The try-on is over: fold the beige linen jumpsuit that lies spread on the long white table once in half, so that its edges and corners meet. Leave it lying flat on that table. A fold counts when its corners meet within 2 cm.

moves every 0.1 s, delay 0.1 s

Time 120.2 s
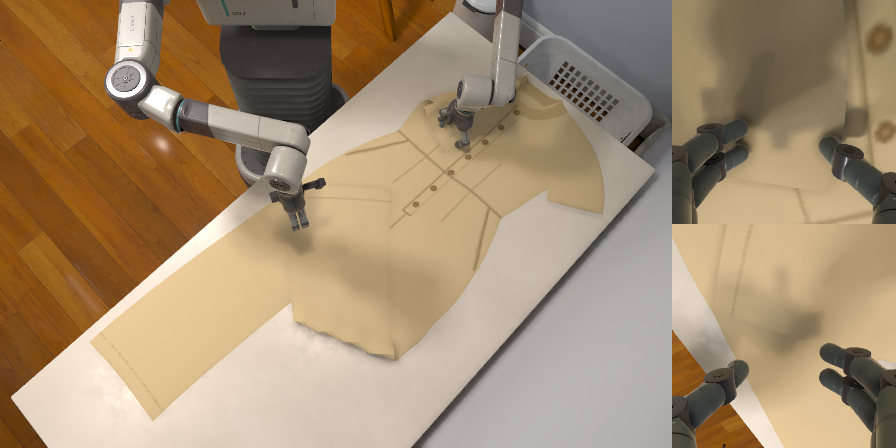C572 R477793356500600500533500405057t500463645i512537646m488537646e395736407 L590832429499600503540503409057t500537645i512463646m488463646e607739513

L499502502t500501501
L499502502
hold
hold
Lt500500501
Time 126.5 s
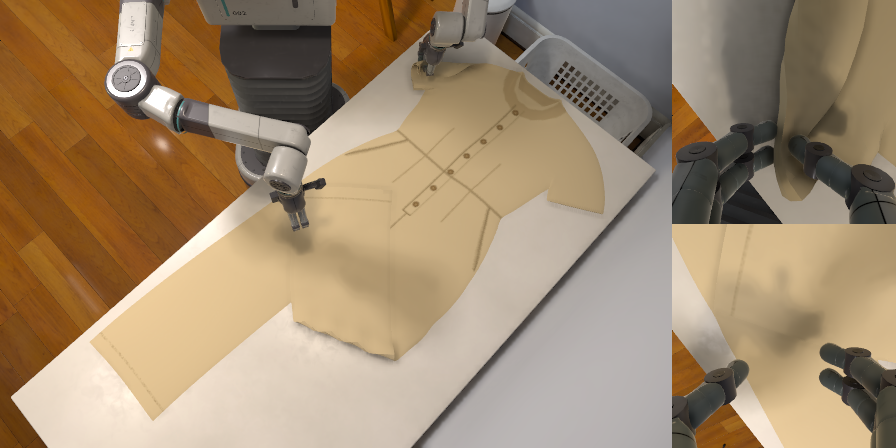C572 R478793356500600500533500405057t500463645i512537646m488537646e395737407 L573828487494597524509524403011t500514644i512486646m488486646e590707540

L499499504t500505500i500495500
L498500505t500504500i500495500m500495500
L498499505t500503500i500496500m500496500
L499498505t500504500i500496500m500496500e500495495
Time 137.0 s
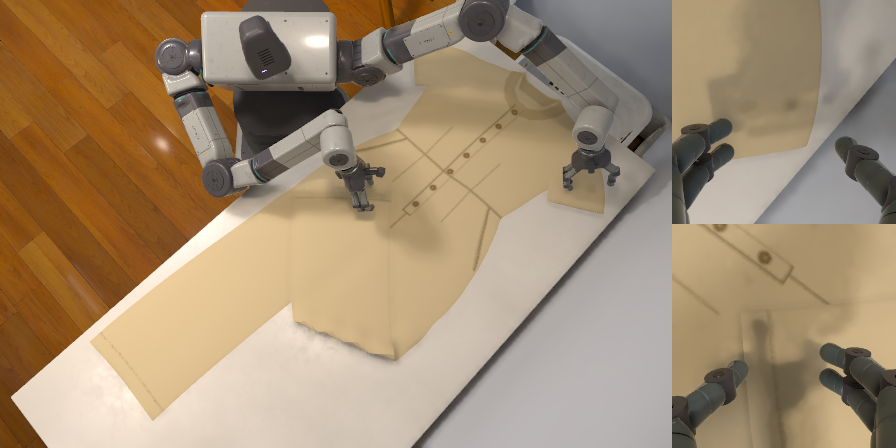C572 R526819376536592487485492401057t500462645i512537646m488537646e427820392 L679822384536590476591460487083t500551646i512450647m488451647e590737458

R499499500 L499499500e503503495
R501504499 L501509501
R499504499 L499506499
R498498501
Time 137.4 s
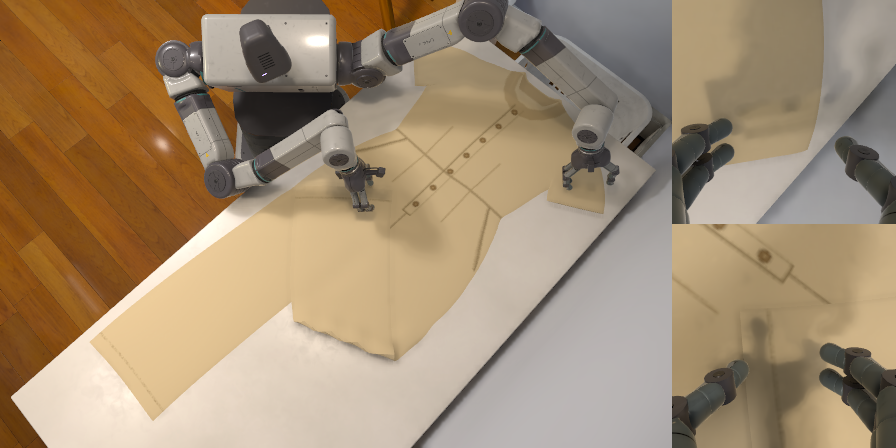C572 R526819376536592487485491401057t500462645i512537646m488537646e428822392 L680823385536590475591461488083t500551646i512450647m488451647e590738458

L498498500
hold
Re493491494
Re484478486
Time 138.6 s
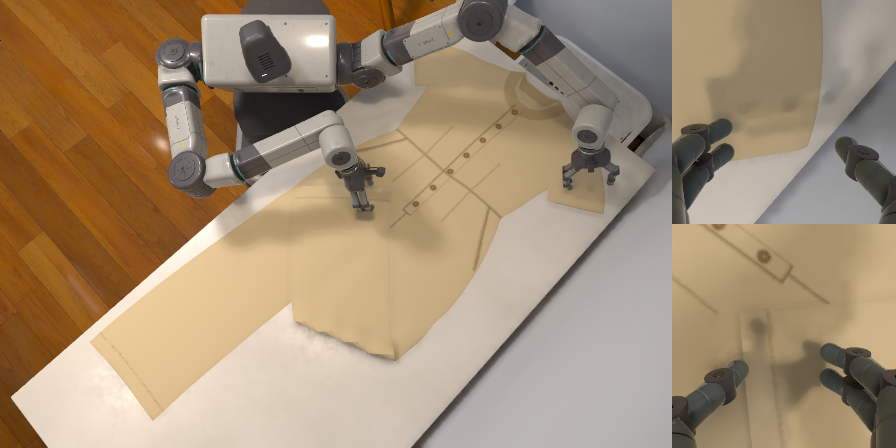C572 R526819376536592486485491402057t500462645i512537646m488537646e413793382 L679822384536590475591460487083t500551646i512450647m488451647e589738458

Re492465502
Re497480502
hold
hold
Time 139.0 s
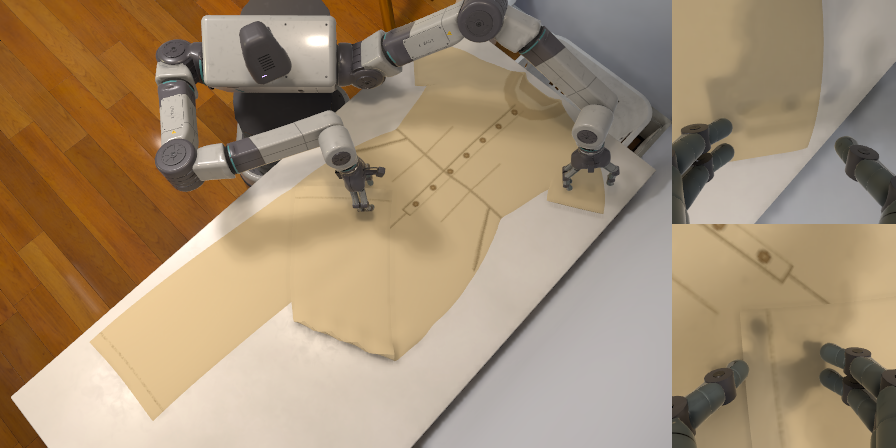C572 R526819376536592487485491401057t500462645i512537646m488537646e409779382 L679822384536590475591460487083t500551646i512450647m488451647e589738458

hold
R504504500 L501502500502501506500
R510509500500500501500 L504506499503501512500
R515513500 L506509498503501515500
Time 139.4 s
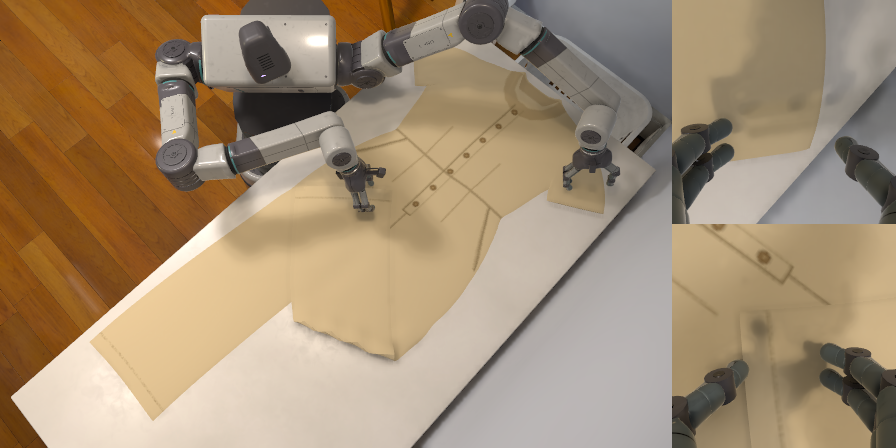C572 R527820376536592487485491401057t500462645i512537646m488537646e410779382 L680823384530592476593466486083t500551646i512450647m488451647e590740458

R516513500500500501500 L505508499503501515500
R515513500500500501500 L504506499503502515500
R514511500500500501500 L503505499503502514500
R510509500 L503506499503501512500
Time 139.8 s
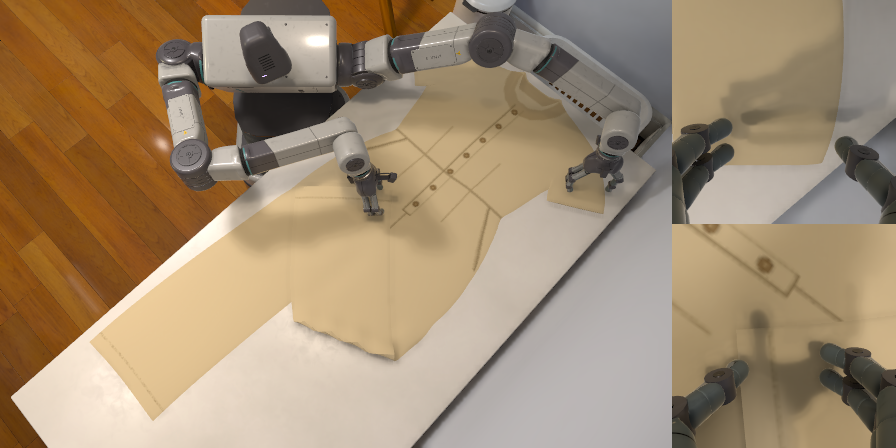C572 R534826375534593487486492401057t500462645i512537646m488537646e417782384 L682827383509598481598488483083t500551646i512450647m488451647e598752451

R507505500e510501503 L502505500502501510500
R504503500500501500500 L501503500501501509500
R503502501 L500501502501501506500
R501502501500500500500
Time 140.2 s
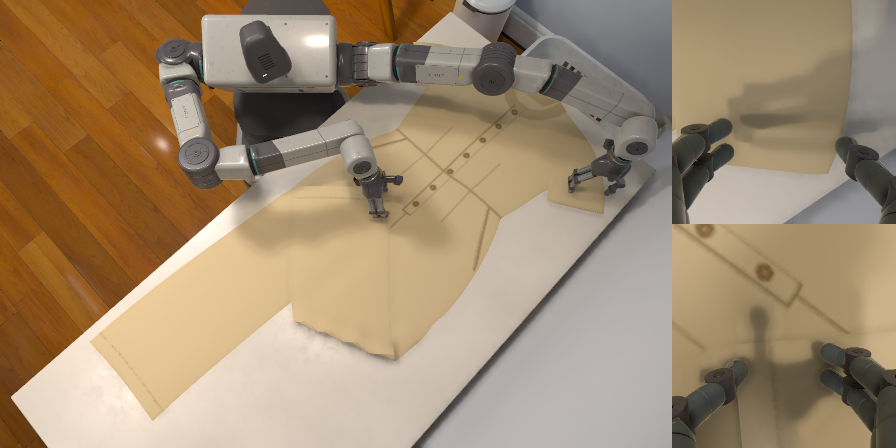C572 R537829375533593487485492402057t500462645i512537646m488537646e421782385 L683830382494598484598503481083t500551646i512450647m488451647e604769442

hold
hold
R499498501
hold
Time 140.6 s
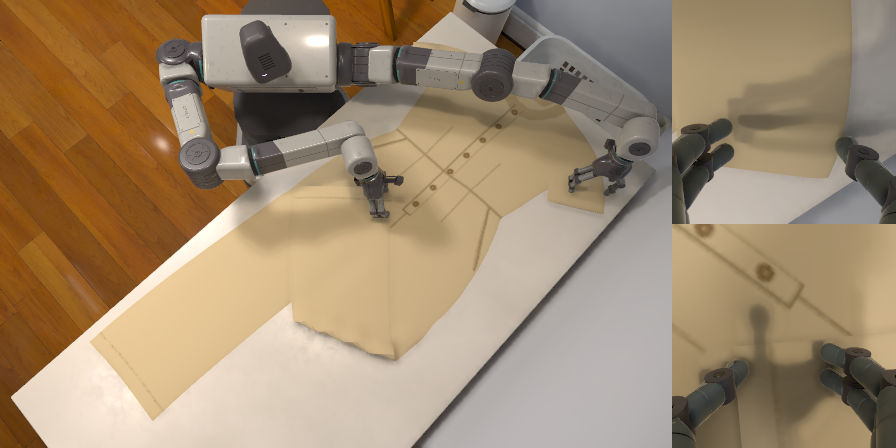C572 R537829375533593487485492401057t500462645i512537646m488537646e421782385 L684830382493598484598504481083t500551646i512450647m488451647e604773440

hold
L495498502
R500498501 L494498502
hold
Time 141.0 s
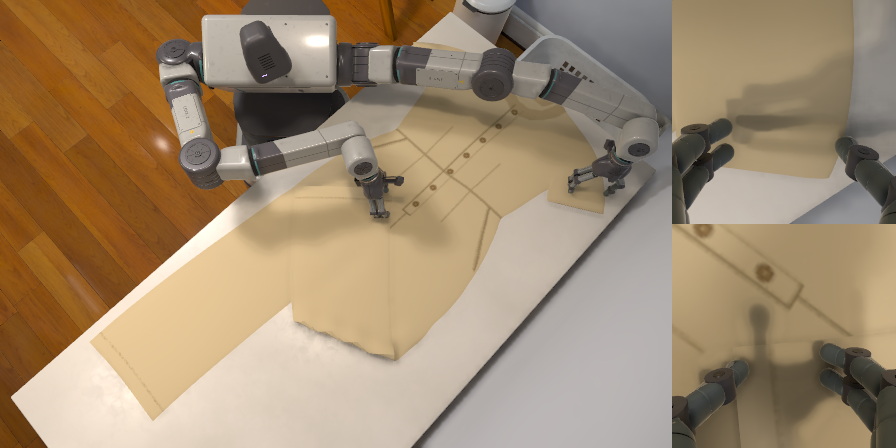C572 R538829375533593487485492401057t500462645i512537646m488537646e421782385 L683830382493599484598504481083t500551646i512450647m488451647e604772440

hold
hold
R499500501 L496499502
R499503501 L494502502
R499506501 L493505502
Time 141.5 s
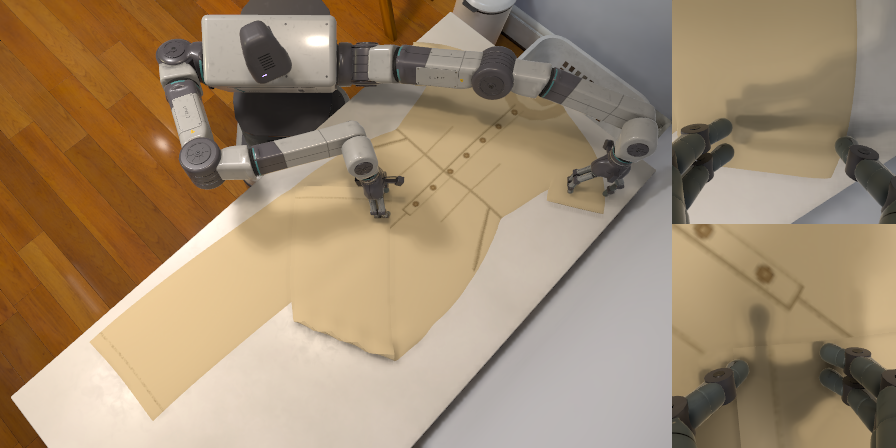C572 R538830375533593487485492401057t500462645i512537646m488537646e422783385 L683830382493599484598504481083t500551646i512450647m488451647e604771441

R499508501 L494508502
R500508501 L495508502
R500507500 L496507502
R499505500t500499501
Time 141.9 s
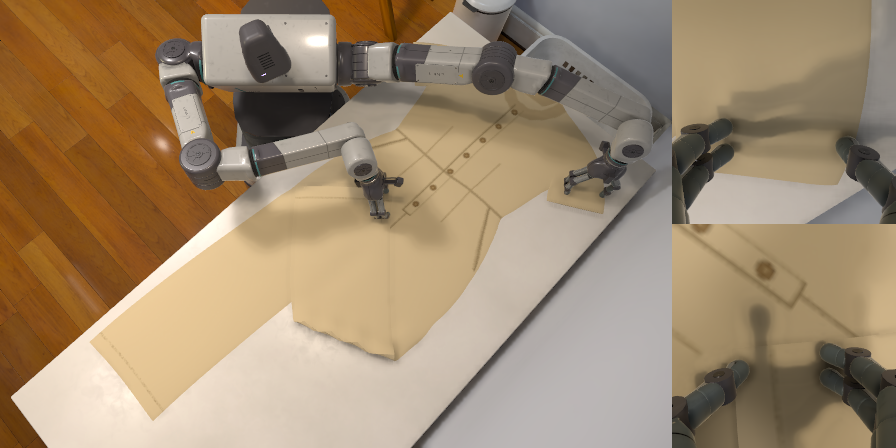C572 R538832375534593487485492401057t500463645i512537646m488538646e422784385 L681833382493598484598504481084t500552645i512451646m488451647e604769442

Rt500498501 L498506502
R499504500 L499505502500499501500t500498500i500498501
Rt500498501
Rm500499501 Li500498501
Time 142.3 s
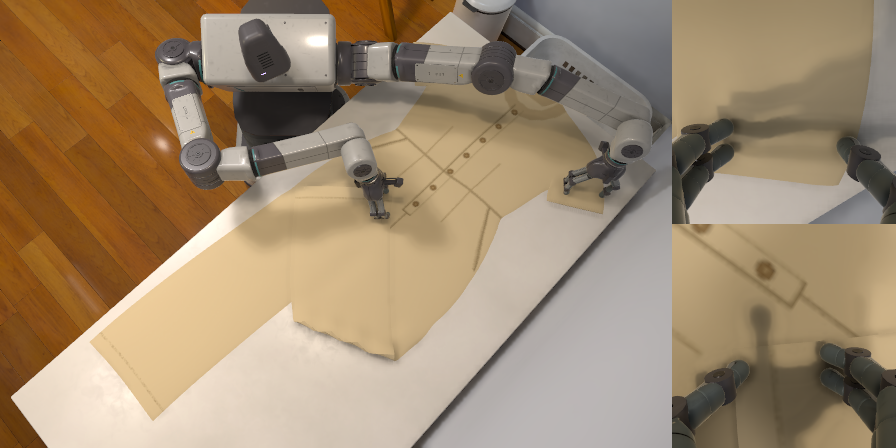C572 R538832375534593488485493401057t500463645i512537646m488538646e422784385 L681833382493598484598504481084t500552645i512451646m488451647e604770441

R499504501t500498501m500499501
hold
Rt500501501i500497500m500497500 L497505502t500495501i500503501m500504500
R499504500t500504500m500496500 L495504503i500503500m500503500
R498503498t500510499i500493500m500492499 L493504503500500501500t500489500i500508500m500507500
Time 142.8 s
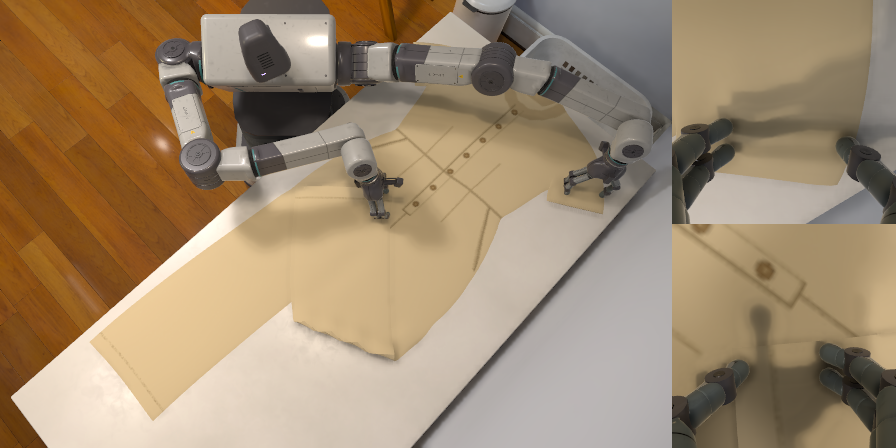C572 R538831375534593488485493401057t500463645i512536646m488537647e422784385 L681833382493598484598504481083t500551645i512451647m488452647e604770441

R498503497498500501500t500515497i500490498m500488498 L493503503t500483499i500511500m500510500
R498502497t500515497i500490498m500488498 L492503503t500483499i500510500m500510500
R499502498498501501500t500512498i500491499m500489499 L492503504t500486499i500510500m500509499
R499501498498501501500t500509499i500493500m500490499 L492502504t500487498i500513499m500511498
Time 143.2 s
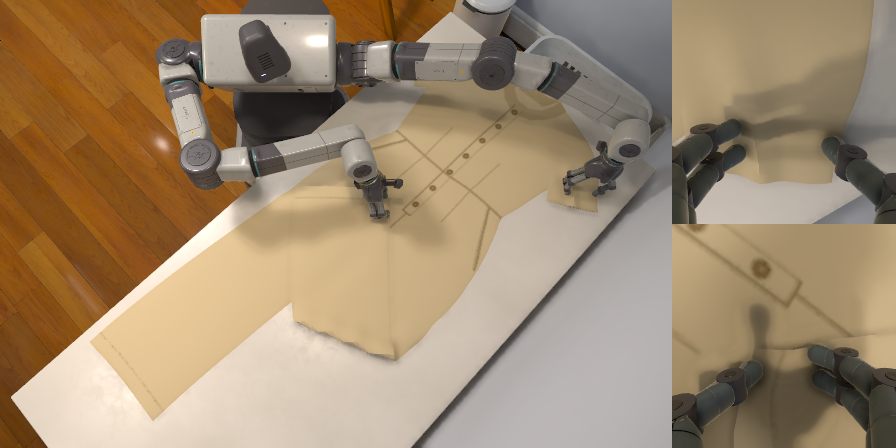C572 R537832374533593487485491402034t500476643i512526645m488529645e421784385 L679833382493598484598504481060t500538645i512459646m488462647e603766443

R499501498498500501500t500507499i500493500m500490499 L493502503501500501500t500488498i500513499m500511498
R499501498498500500500t500507499i500493499m500490499 L494502503t500489498i500513499m500510499
R499502498m500491499 L494502503500500501500t500491499i500512499m500508499
R498502499499501500500t500505499i500494499m500492499 L493502503t500492499i500510499m500507499
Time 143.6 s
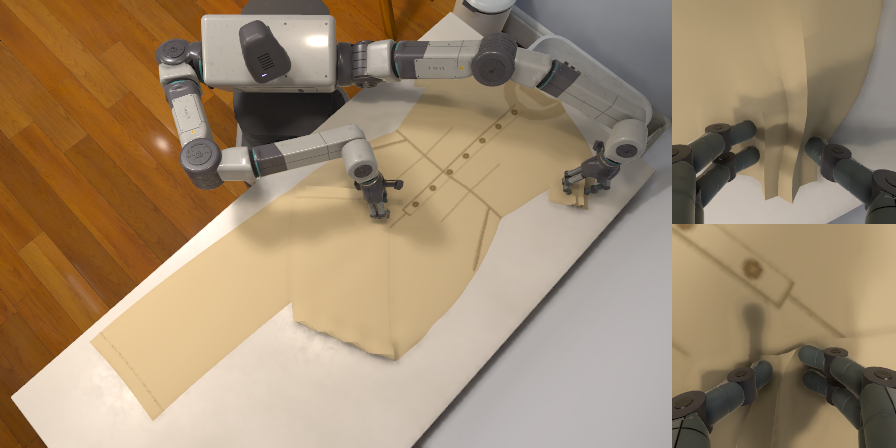C572 R537832372533593484484488402019t500484642i512519645m488521645e422784385 L677833383491598485598506481034t500524643i512472645m488474645e603764445

R499502499498501501500t500504500m500493499 L494502503500501501500t500493500i500509500m500507500
R499502498t500504500i500495500m500493499 L494502502500501502500t500494500i500508500m500506500
R499502497t500505499i500495499m500493498 L494502502t500495499i500507500m500506500
R499503497i500494499m500493499 L494502502t500494499i500507500m500506500
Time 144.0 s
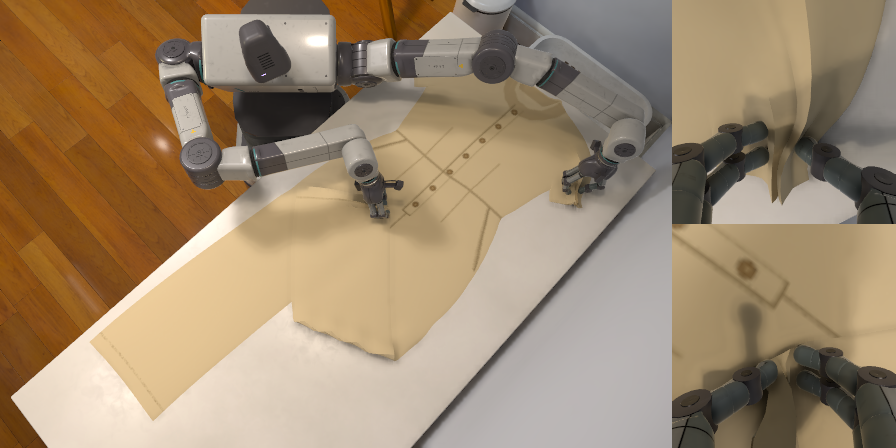C572 R537832371532593481484486402011t500488642i512515645m488516645e422783385 L675833383489598485598508481018t500516642i512481644m488482644e603763446

R499502498t500505499m500494499 L494502502t500494499i500506500m500505499
R499502498i500494499 L494502502t500494499i500505500m500505499
R499503498m500495499 L495503502t500494499i500505500m500505499
Rt500506498i500494498m500495499 L497503502t500494498
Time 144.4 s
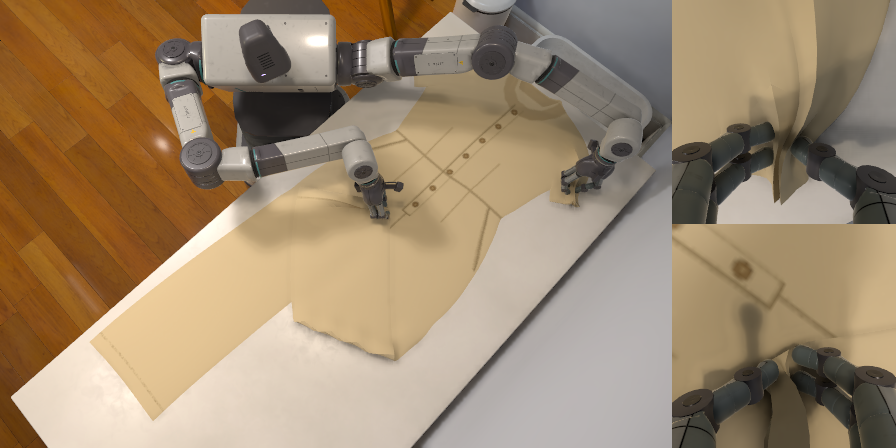C572 R537832370532593482484486402008t500488642i512514645m488513644e422783385 L673833384489598484598508481009t500513642i512487643m488486644e602761447

Lt500494498i500504500m500505499
R499502499i500493498 Lt500493498i500504500
hold
Li500504500m500505499
Rt500507498
Lt500493498i500505500
Rt500510496i500491497m500494498 Lt500489495i500508498m500508497
R499502500t500514494i500487495m500490496 Lt500484493i500511497m500512496
R499501500t500515494 L499503502m500512495
Ri500487495 L499502502i500511497
R499501499m500490497 Lt500484492i500511496m500512495
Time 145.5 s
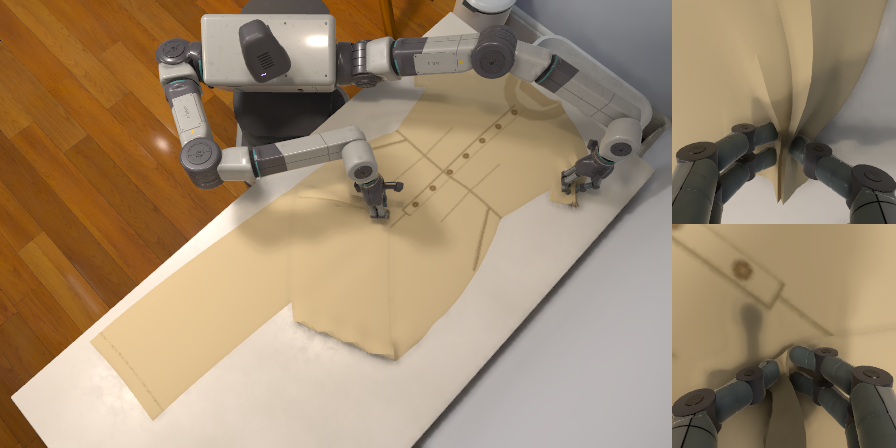C572 R537832370532593482484487402004t500490643i512512644m488510644e422783385 L673833384489598485598508481005t500511643i512489644m488489645e602760448

R499500499t500514493m500489496 L499501501
R498499500t500515493i500488496 L498499502
R496496500 L497494502502501499500
R494491500 L497489503503502497500
R491487500m500489496 L495484504502503496500t500488495i500509497m500509497
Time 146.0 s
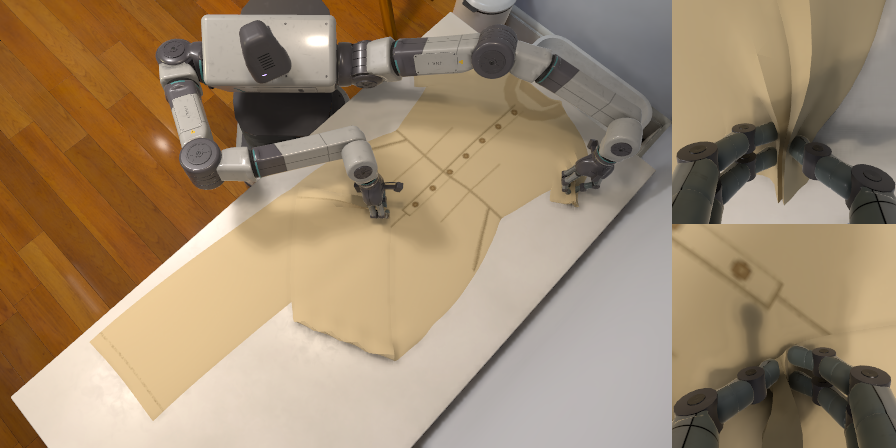C572 R537831370532593482483487402004t500490643i512510644m488510644e421783385 L673832384489598486598508480004t500511643i512489644m488490644e601759447

R489484501500499500500t500516492i500488495 L493481506502503496500t500494498i500505499m500504499
R487483500499496501500 L493480506502503496500t500495498i500504499m500503499
R485481498499493502500m500488495 L493481506503503496500
R483478496498489503500 L492480507503503496500m500504499
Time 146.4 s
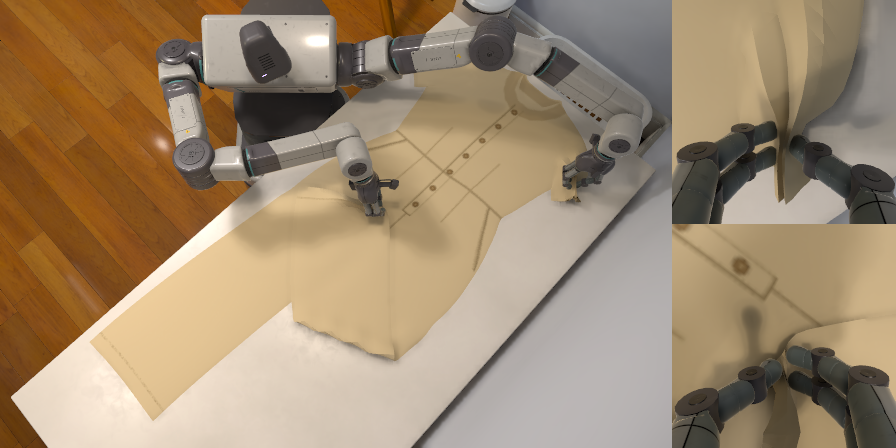C572 R533825370532593482486486402003t500490643i512510645m488510645e418781384 L671826386494599489597503476006t500512644i512488645m488489645e598752449

R479474494498486504500e488490499 L490477508503503496500
R476470492498484504500e487488499 L486473510503503496500
R473467490498484505500e486488500 L484471512503503497500
R471467488498484505500e486490500 L482470514503503497500
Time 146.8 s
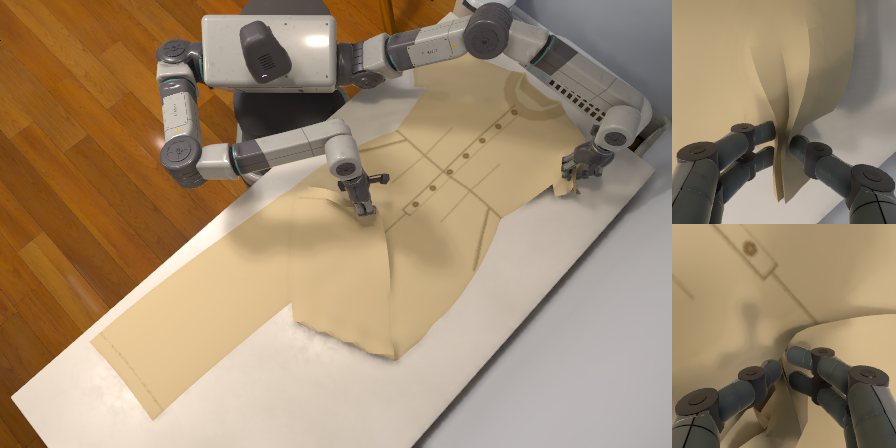C572 R524815367530594485506483402003t500490643i512510645m488510645e411776383 L667817389500600494596498472007t500512644i512488645m488489645e593744452

R470466486498484505500 L481469515502503496500e485480514
R469468484498485505500 L480470516503503496500e489486520
R468468484498485504500 L481471516503503497500t500493497i500506498e493491523
R468471484498484504500 L481473516503502497500t500491497i500507498m500506498e495495523
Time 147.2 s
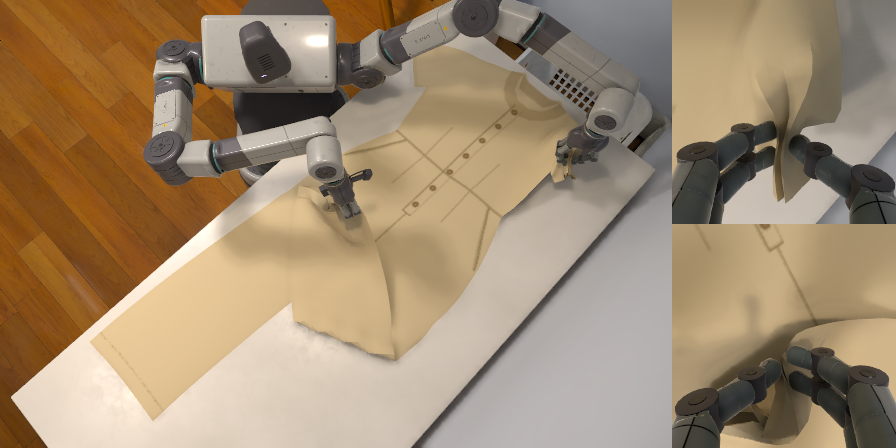C572 R512801361526596489529481406003t500490643i512510645m488510645e404771384 L660805395505600497594494468007t500512644i512488645m488489645e586734460

R468475482497484505500 L482475515503502497500t500493498i500506499m500504499e496498522
R467477481494485507500 L483478515502504498500i500506498m500505498e497500521
R467478481491486508500 L484480515501505499500t500491496i500508497m500506498e498502520
R466479480490487508500 L484480516501505500500t500492497i500507497e499504519
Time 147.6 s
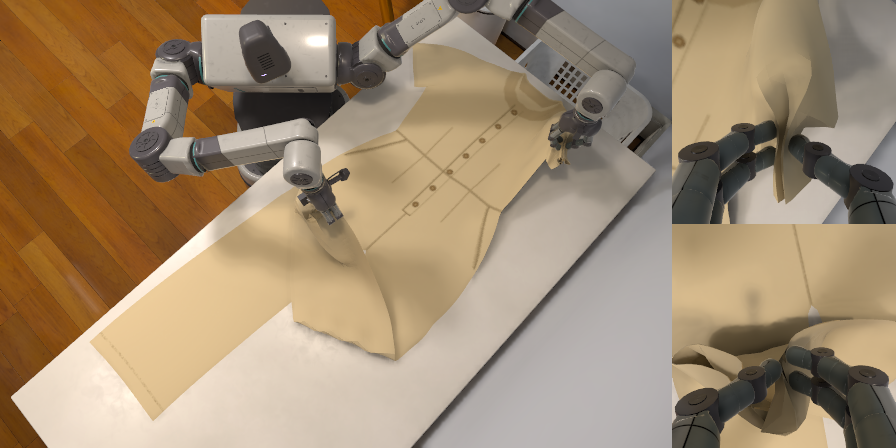C572 R498791353522597489551479417003t500490643i512510644m488510645e398767385 L653795401510600500593491463006t500512645i512488646m488489646e583732472

R465480477489487508500 L484481516501505500500e500505519
R462480472489487509500 L484481516500505500500e501506520
R462481471489486509500 L484482516500505501500e502507519
R462482470489486509500 L484483516501505501500e502509517
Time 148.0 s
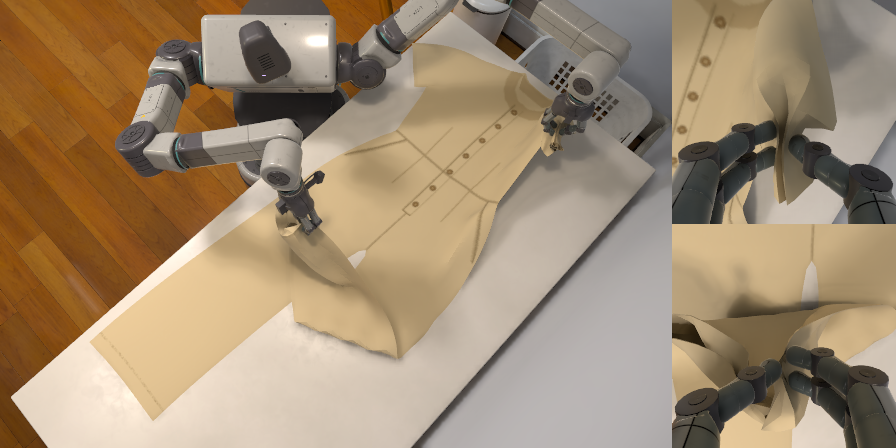C572 R483782342513597478569475432003t500490643i512510644m488510645e391763386 L646787407510599500590490457006t500512645i512488646m488490645e582734484

R462484468488487509500 L484485515501505500500e503510516
R462486466488487508500 L485485515501505500500e503511515
R463486466488486508500 L486486515500506500500e504512514
R464490466489486509500 L487488514500506500500e505513512
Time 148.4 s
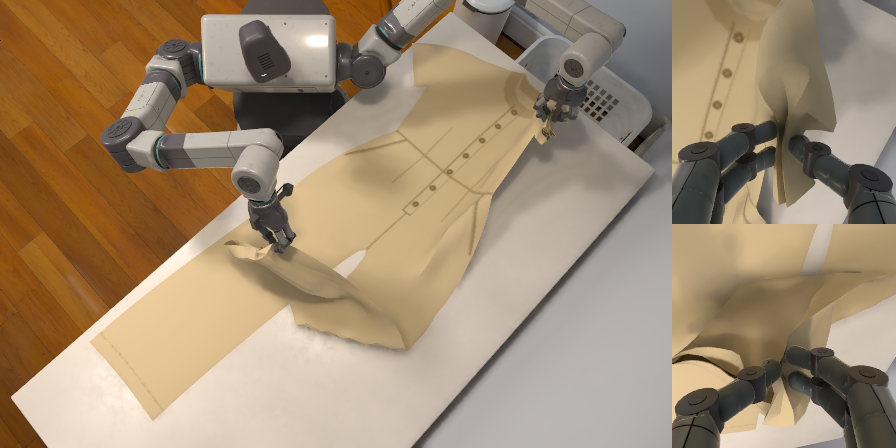C572 R467776328507593464584475452003t500490643i512509644m488510645e383761388 L640781414510599499586491450006t500512645i512488646m488490645e582738493

R467493466489487509500 L488490513501505500500e506513510
R470496466489489509500 L489492512501504501500e506511507
R471498465489489509500 L490493511501504501500e504508506
R472499465488490509500 L490494510501505502500
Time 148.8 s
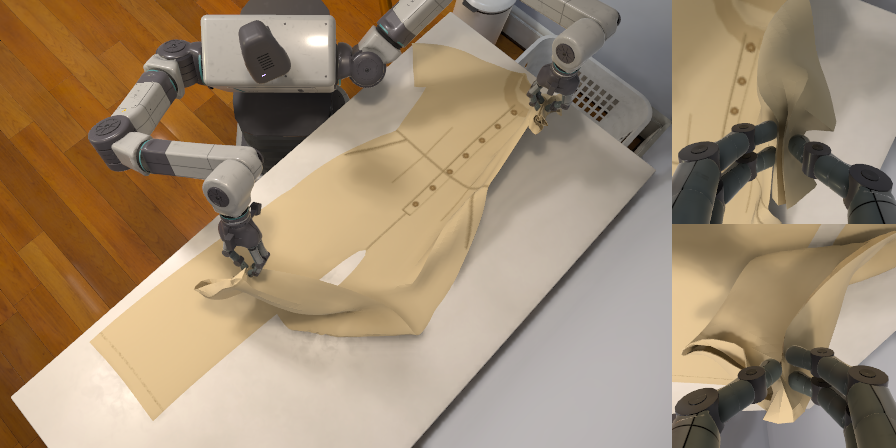C572 R453773313503587451594481472003t500490643i512509644m488510645e376762389 L635777419510600499582491444006t500512645i512488646m488490645e583743499

R473499464488491509500 L490494510501505502500
R473500463489492509500 L490495510500504502500
R474499462489492509500 L490495510500504502500
R475500461488492509500e495508499 L491495510501504502500
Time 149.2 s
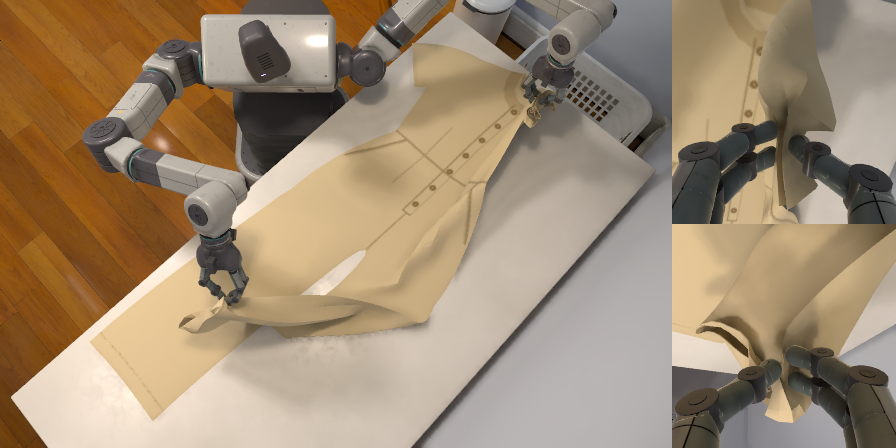C572 R441773297499579439599491488003t500490643i512509644m488510645e372765389 L632776423507600499578494438006t500512645i512488646m488490645e583745503

R475500461488492509500e496507499 L491494509501504502500
R476500461489492509500e500508497 L492495508501504502500
R477500460489492508500e502509496 L493495509501504501500
R479501459489492508500e505512495 L493496508500504501500i500507498
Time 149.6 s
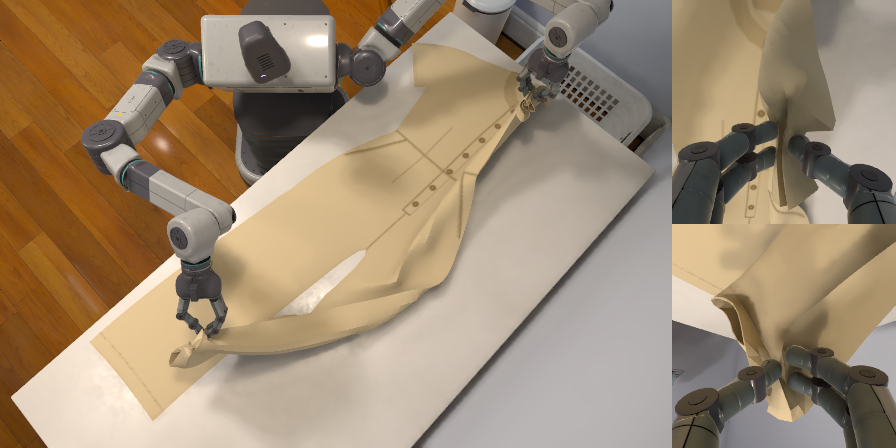C572 R431773279497568427600504500003t500490643i512509644m488510645e370767389 L628774426504600500575497433006t500512645i512488646m488490645e581746505

R479502458488492509500e507512494 L493496507500504502500
R480502457488492509500e511511494 L493497507501504502500
R483502462490493508500 L495497506501503502500
R490500479494496504500 L497497504500502501500
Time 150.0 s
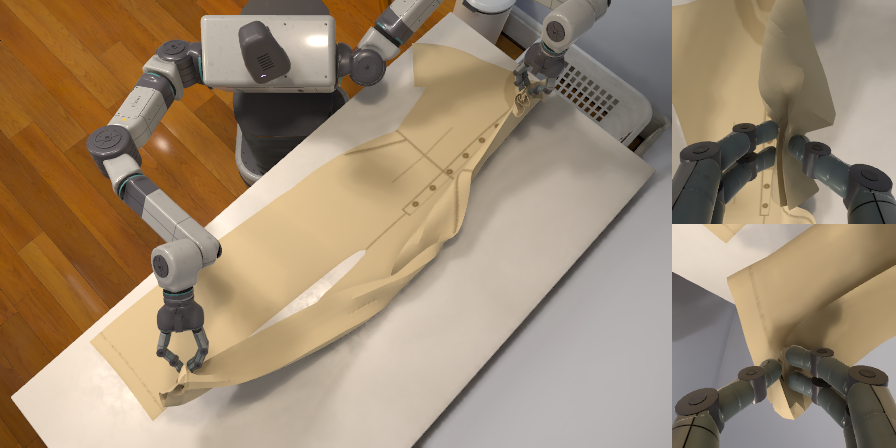C572 R422775260499556417598518511003t500490643i512509644m488510645e372771387 L626774429502600500571499429005t500512645i512488646m488490645e581747507

hold
hold
R499498502499500500500
hold
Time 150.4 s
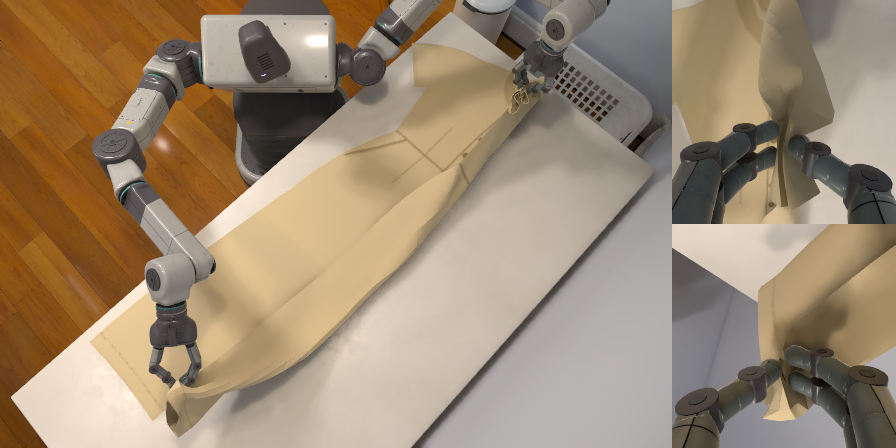C572 R420775255500551414597523513003t500490643i512509644m488510645e374772386 L625773430501600500569500428005t500512645i512489646m488490645e581747508

hold
R499498502
hold
L500497502
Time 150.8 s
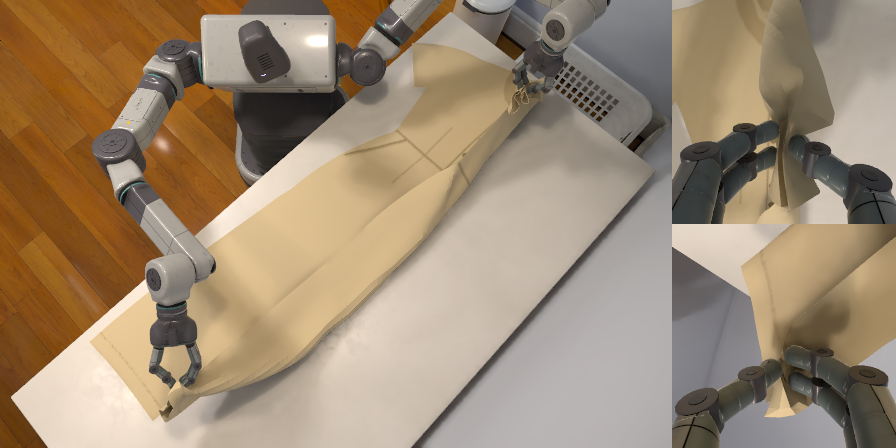C572 R420775255500551414596523513003t500490643i512509644m488510645e374773386 L625773430501600500569500428005t500512645i512489646m488490645e581747508

L501497502
hold
hold
hold
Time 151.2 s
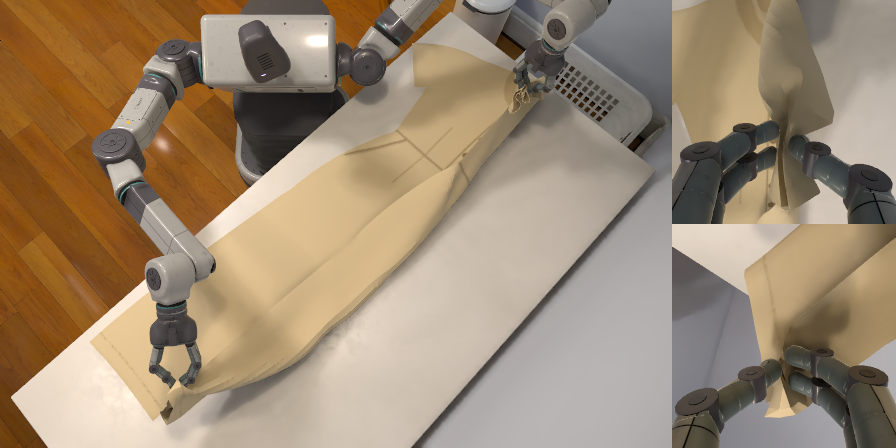C572 R420775255500551414596523513003t500490643i512509644m488510645e374773386 L626773430501600500569500428005t500512645i512489646m488490645e581747508

L499498501
hold
hold
R493501482496496503500 L497498503500501500500
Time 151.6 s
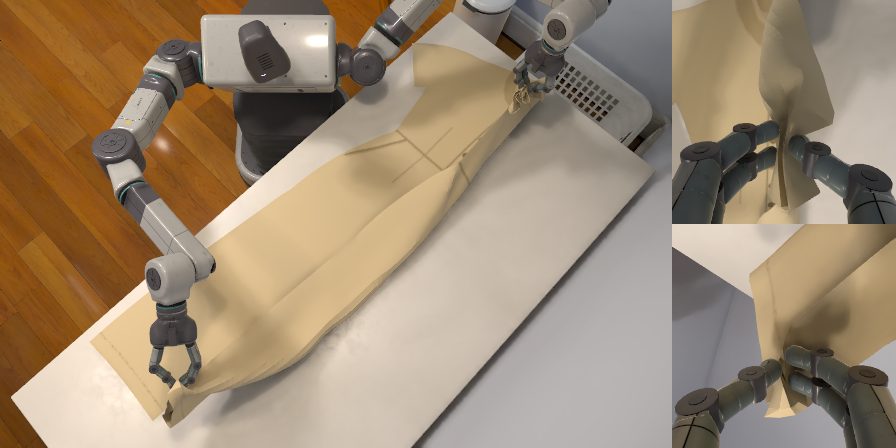C572 R420775255500551414596523513003t500490643i512509644m488510645e374773386 L626773430501600500569500428005t500512645i512489646m488490645e581747508

R487502466492494507500 L496498504501503501500
R488503474493496506500 L497498503
R495499491
R498497501499499500500
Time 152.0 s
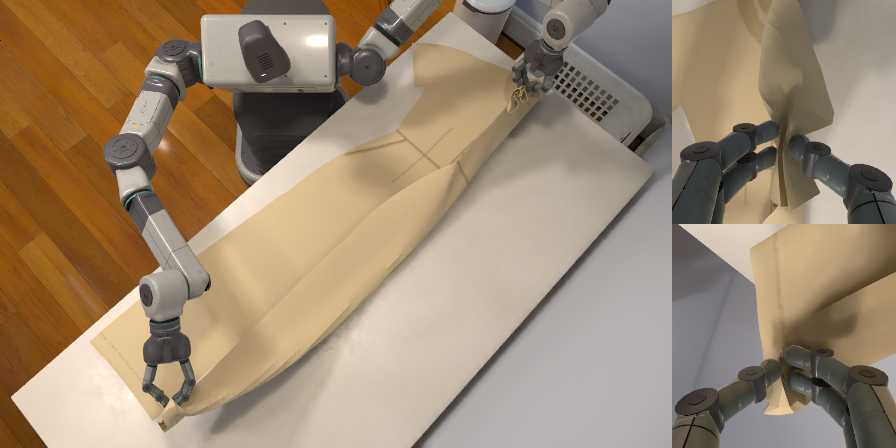C572 R416776245501545411594530517003t500490643i512509644m488510645e380775384 L625773430500600501567501426005t500512645i512489646m488490645e581747508

hold
hold
hold
hold
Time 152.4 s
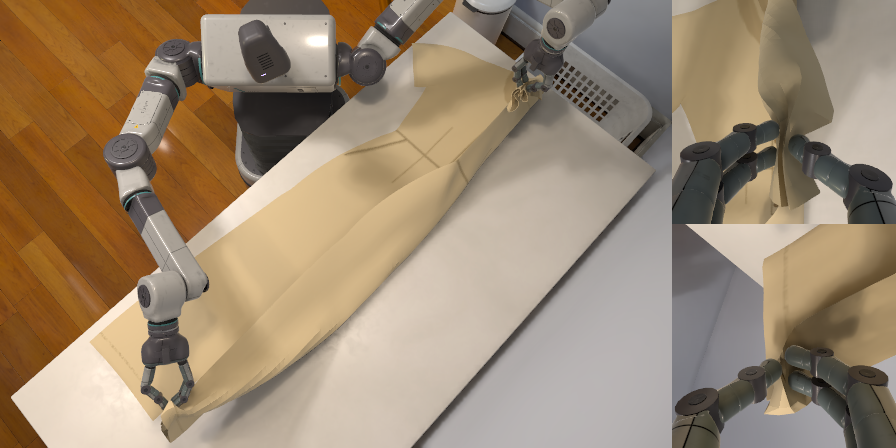C572 R416775245502544410594530517003t500490643i512509644m488510645e379775384 L625773431500600501567501426005t500512645i512489646m488490645e581747508

L499498501
hold
L499498501
hold
